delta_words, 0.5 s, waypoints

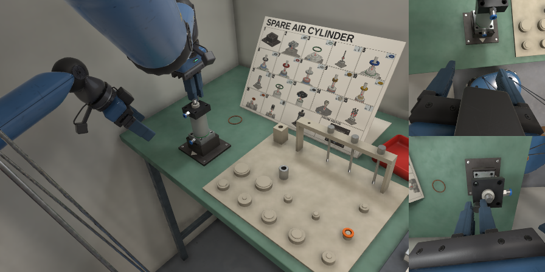R -96 458 773, 0 100 0, -64 0 -77, 14. L -236 476 679, 45 86 22, 45 0 -89, 80. Base. Camera 1431, -10 61 78, 99 15 0

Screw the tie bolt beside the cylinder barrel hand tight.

R cw 66 close 14 L right 0 B500500500
